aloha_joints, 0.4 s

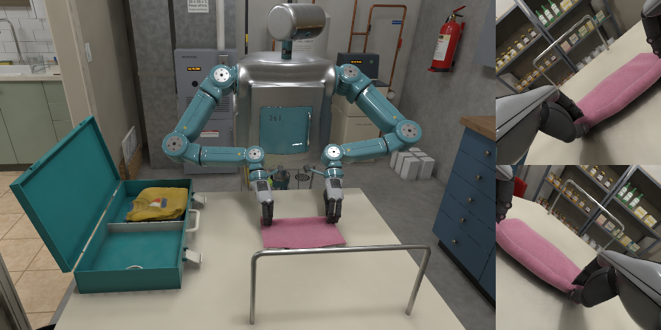R joints 44 38 -78 122 -6 -79 85, 439 -101 827, 23 9 -97, 97 0 23, 0, tips 14 35 125, 18 52 125, 4 50 125. L joints 58 39 -95 122 -3 -79 97, 439 105 827, 23 -9 -97, -97 0 -23, 2, tips 15 -37 124, 21 -54 125, 4 -53 126. Torso joints 308. Base. Camera 1318 -251 1477, -89 8 -45, 8 100 1
[1.011, 0.689, -1.652, 2.135, -0.050, -1.374, 1.690, 0.02, 0.015, -0.037, 0.124, 0.021, -0.054, 0.125, 0.004, -0.053, 0.126, 0.760, 0.657, -1.368, 2.127, -0.106, -1.378, 1.478, 0.00, 0.014, 0.035, 0.125, 0.018, 0.052, 0.125, 0.004, 0.050, 0.125, 0.308, 0.000, 0.000, 0.000]

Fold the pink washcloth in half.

[1.005, 0.688, -1.651, 2.138, -0.037, -1.378, 1.688, 0.00, 0.017, -0.054, 0.117, 0.021, -0.044, 0.121, 0.005, -0.047, 0.122, 0.752, 0.660, -1.367, 2.131, -0.098, -1.378, 1.479, 0.00, 0.017, 0.055, 0.118, 0.019, 0.041, 0.121, 0.004, 0.047, 0.123, 0.308, 0.000, 0.000, 0.000]
